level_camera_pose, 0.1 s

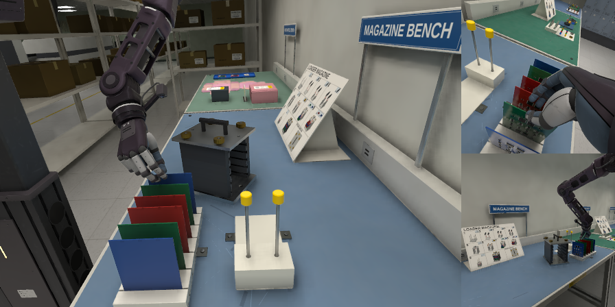R -155 252 460, 41 91 0, -1 0 -100, 13, tips 13 27 104, 20 52 106, 5 52 106, -8 34 56, -18 32 50. Base. Camera 415, -2 43 90, 100 6 0
R461563365541591500499500400013t500500500i500500500m500500500r500500500l500500500 B500500500

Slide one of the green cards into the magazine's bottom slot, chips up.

R461567365541591500499500400013i500500499m500500499
